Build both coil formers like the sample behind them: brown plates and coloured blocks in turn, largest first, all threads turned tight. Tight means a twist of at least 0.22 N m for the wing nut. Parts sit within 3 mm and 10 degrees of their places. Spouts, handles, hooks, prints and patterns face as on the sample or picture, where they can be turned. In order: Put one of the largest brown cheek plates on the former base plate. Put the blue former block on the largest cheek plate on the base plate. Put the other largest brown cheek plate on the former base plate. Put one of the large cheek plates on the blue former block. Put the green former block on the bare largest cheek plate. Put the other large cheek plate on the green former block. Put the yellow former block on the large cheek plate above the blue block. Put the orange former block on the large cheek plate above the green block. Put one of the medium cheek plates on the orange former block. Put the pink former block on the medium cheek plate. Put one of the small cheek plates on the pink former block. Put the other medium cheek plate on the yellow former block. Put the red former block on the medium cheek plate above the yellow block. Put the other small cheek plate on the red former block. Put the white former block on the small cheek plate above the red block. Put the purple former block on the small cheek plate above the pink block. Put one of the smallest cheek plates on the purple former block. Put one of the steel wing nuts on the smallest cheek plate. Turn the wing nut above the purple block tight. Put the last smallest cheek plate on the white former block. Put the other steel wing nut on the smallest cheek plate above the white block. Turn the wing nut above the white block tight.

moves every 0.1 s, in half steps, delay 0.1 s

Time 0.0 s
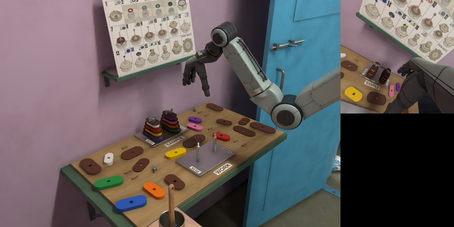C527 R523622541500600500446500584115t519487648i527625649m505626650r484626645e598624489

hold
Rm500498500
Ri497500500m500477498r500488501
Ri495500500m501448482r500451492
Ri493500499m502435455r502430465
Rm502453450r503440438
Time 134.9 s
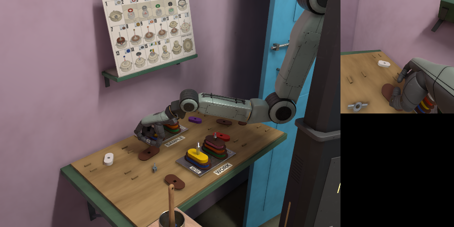C527 R476675521481598492409485538005t523538625i525572626m508553577r487550569e601634517

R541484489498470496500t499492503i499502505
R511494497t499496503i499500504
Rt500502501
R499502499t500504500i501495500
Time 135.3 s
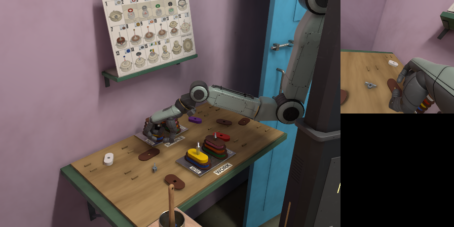C527 R485671518485598487402488517010t522533628i524573630m508552589r487549579e608635517

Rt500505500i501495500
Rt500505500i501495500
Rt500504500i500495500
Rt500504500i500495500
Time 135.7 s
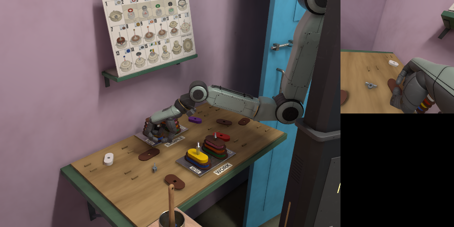C527 R485671518486598487402488518002t522539629i525567631m508552590r487549580e608635517

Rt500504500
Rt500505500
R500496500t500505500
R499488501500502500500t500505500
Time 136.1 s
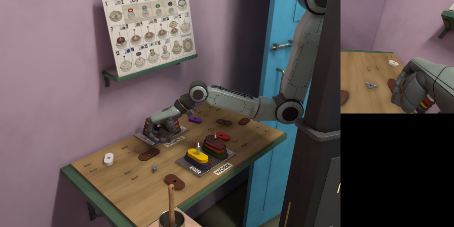C527 R485671518486598487402488518000t522543629i525562631m508552590r487549580e608635517

R494486503500508500500t500505500
R490496505500514497500t500502498i500497498
R486506509498522496500t500502498m500500497r500500497
R482514510497528494500m500499496r500500496
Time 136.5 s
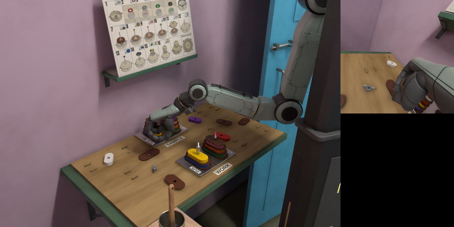C527 R484670519486598487403489523000t522547629i525563631m508552590r487549580e606635517

R481518512498532493500t500501500i500500499m500500497r500500497
R481522512498534493500t499490504i498511503m499500500r500500501
R479522513497534494500t497479504i496524504m499500503r500500503
R481524512497534494500t499476504i497523504m500500503r500500503
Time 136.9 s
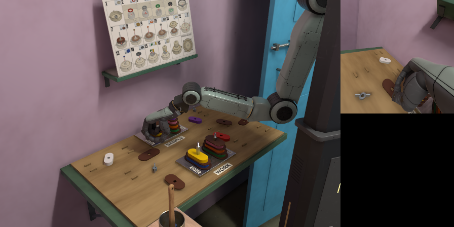C527 R480674521488599488411495546000t522545630i525565631m508552586r487549576e600634517

R481524512498532496500i497520502
R482524510498528496500t501491500i499510500m500501501
R486522509497522497500
R492522506497514497500
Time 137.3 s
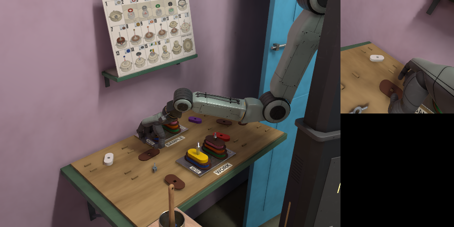C527 R475679524489599489425499566031t521522633i521591635m508552589r487549579e593632516

R497520503500508497500
hold
hold
hold
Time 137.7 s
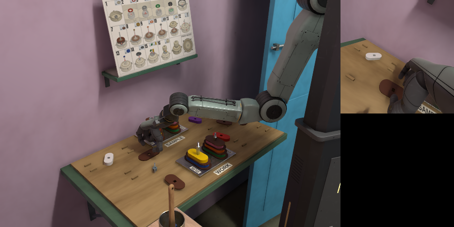C527 R474683525490599489430501571033t521520633i521592634m508553590r487549579e590632516

hold
R500512500
R499526501
R499532501
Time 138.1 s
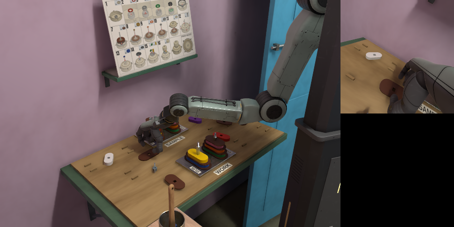C527 R474685525490599489430501571033t521520633i521592634m508553590r487549579e591632516

R500532500499498501500
R500524500
R501516501t500502497i500498497
R500512500t501505496i501495496
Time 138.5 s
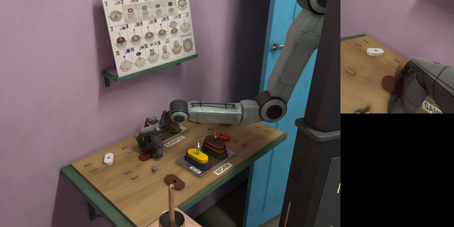C527 R474690525489599488429501570033t521520633i521592634m508553590r487549579e591632516

R500514500
R499506499t501504499i501495499
R500500500t500502500i500495500
Rt499498502i500499500
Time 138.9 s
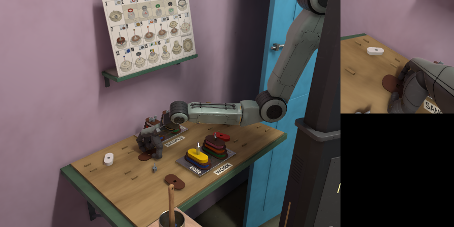C527 R474692525489599488429501571027t522524629i522588630m508553590r487549579e591632516

Rt499502501i500497499m500500498r500500499
Rm500500497r500500498
Rt501505498i501495499m500500496r500500497
R500498500r500500497
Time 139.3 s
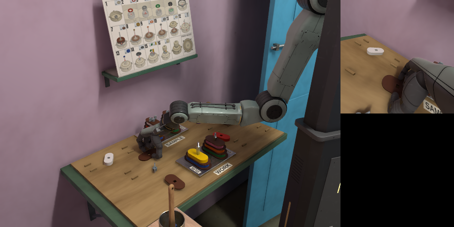C527 R474691525489599488429501571026t522524630i522587631m508553587r487549578e591632516

R503484500t501506497i501494498m500500497r500500497
R508466497500494500500i501493498r500501498
R525448491500478500500t500507498m500500497r500501498
R545440485500460500500
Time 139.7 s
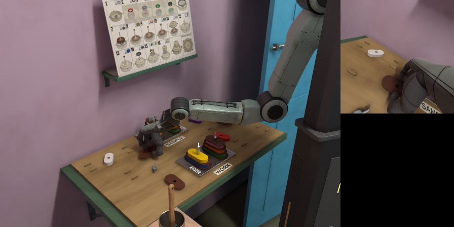C527 R475686524490599488426501568026t523525629i522587631m508553584r487549575e592632516

R558444483500450500500i501491497m500500498r500500498
R563452480500444500500t500508497m500500498
R563460477500442500500
R563464477499442499500t500510497i502489497m500500498r500501498
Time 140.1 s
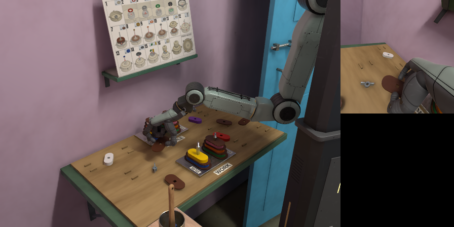C527 R488674520495599486406500535026t523525629i522587631m508553581r487550573e604634517

R563468477499442499500
R563470477499442499500t500511497i502488496m500500498
R563470477499442499500
R563472477499444499500t500512496i502487495r500500499
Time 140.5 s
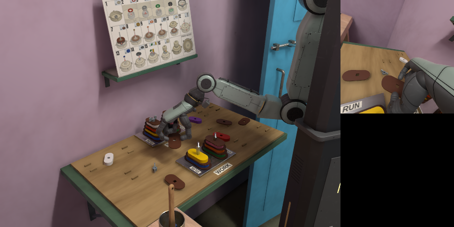C527 R503667515501599485400500492026t523525629i523587631m508553579r487551571e613635517

R563474477497444497500t500513496i502486495m500501499r500500498
R563476477497442497500
R556482479500448497500t500514495i502485494m500501498r499501498
R548490482500456497500
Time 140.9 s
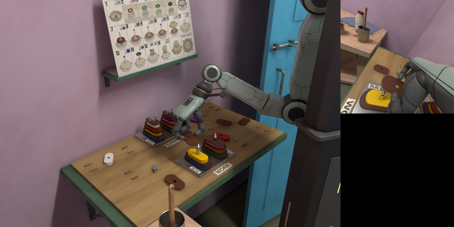C527 R517662510507599487413500451027t522525629i523587631m508554578r487551569e615635517

R535500486499466499500
R524510492499478499500
R513510495
hold
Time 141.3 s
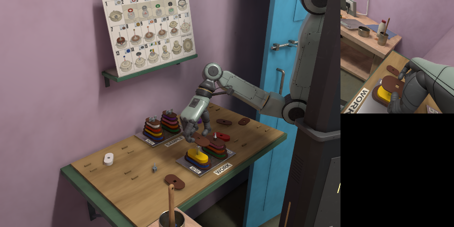C527 R524662507510599489425500433027t522525629i522587631m508554577r486552568e615635517

R500500500500500497500
hold
hold
R499506501491498495500
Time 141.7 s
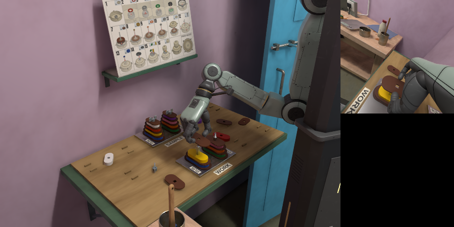C527 R524662507511599489425501433027t522525629i522587631m508554577r486552568e615635517

R499514504483498489500
R499516504487498493500
R499518501
R501526499
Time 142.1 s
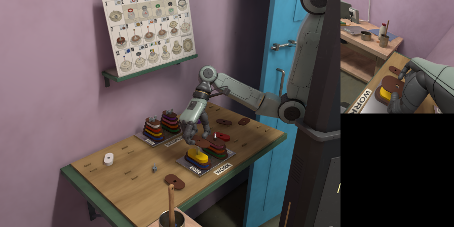C527 R524665507516597481427499432027t522525629i522587631m508554577r486552568e612635518

R501534499
R500546500
R500554500
R500542500
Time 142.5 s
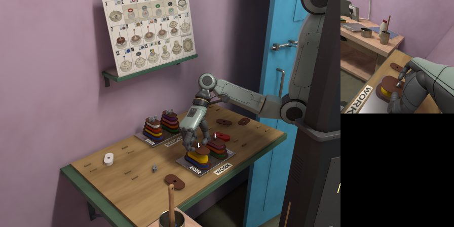C527 R524674507516597481427499432027t522525629i522587631m508554577r486552568e614635518

R500522500
R500510500
R501506499t501511497i502488496m500500499
R500500500t500504499i500496499
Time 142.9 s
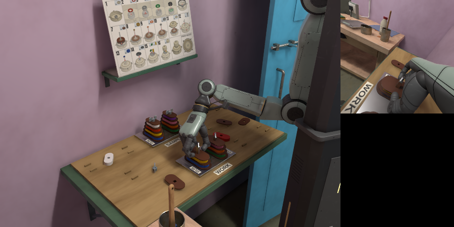C527 R524679507516597481427499432027t522525629i522587631m508554577r486552568e615635517

R500496500t500499500i500501500m500500501
Rm500500501
Rt500498500i500502500
Rt500498500i500503500m500499502r500499502
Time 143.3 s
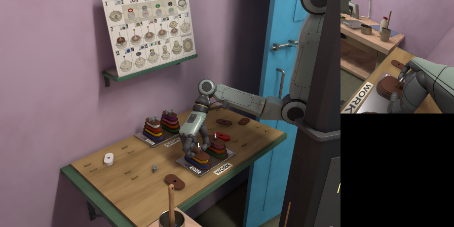C527 R524679507516597481427499432028t522524629i522588631m508554577r486552568e615635517

Rt498496504i499505503m500499506r500498506
R501498501t500501499i500500499m500499512r501497511
R500486503t500503499i500498499
R499474510t500502497i500499498
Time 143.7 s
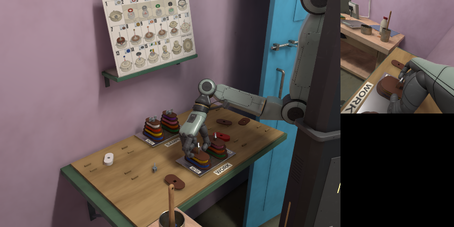C527 R524678507516597481427499432030t522522630i522590632m508552586r486549576e615635517

R495470534503496503500t500501500i500499500
R495476558504494504500t500504499i501496499m500500498r500500498
R498490581506492505500t500499501i500499500m500500501r500500501
R505502593509488505500t500503499i500497499m500500499r500500499
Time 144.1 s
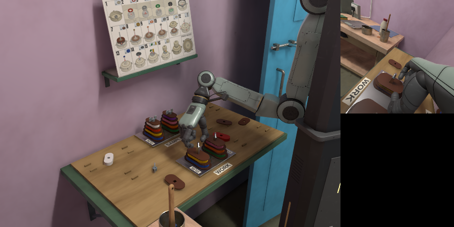C527 R523673517514598483429498430025t522525629i522587630m508553588r487548578e612635519

R518510594510488507500t500498500i499502500m500500501r500500502
R531512593509488508500i500502500r500500501
R548516586510486510500
R562516578512486508500m500500501
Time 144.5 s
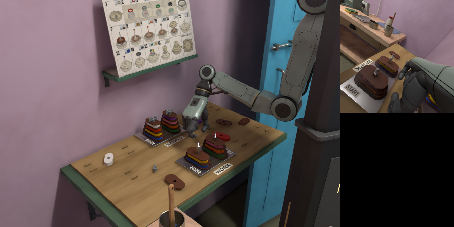C527 R528675538509599490435498424027t522524629i522589630m508553589r487548580e608635522

R574518567510488507500
R579520556510488507500
R576520542509490505500
R567520531507492504500
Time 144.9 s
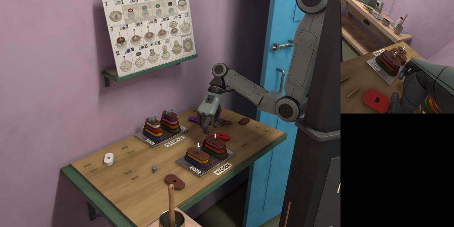C527 R544679552502600497443499418028t522524629i522589630m508553590r487548580e613635521

R550520520506494503500
R531520510503496500500
R514512505
hold
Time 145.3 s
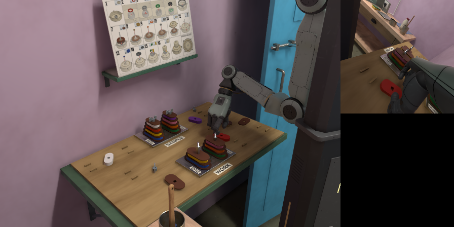C527 R553683556500600500446499416028t522524629i522589630m508553590r487548580e617635517

hold
hold
R500512500
R500524500
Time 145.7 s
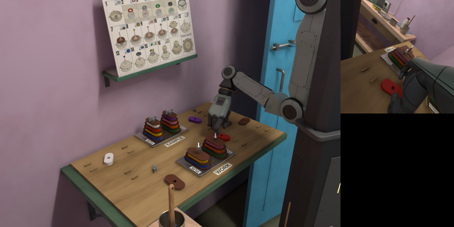C527 R553683556500600500446500416028t522524629i522589630m508553590r487548580e617635517

R499532499
R499532499t500502500i500498500
R500524500t500505500i500495500
R500514500
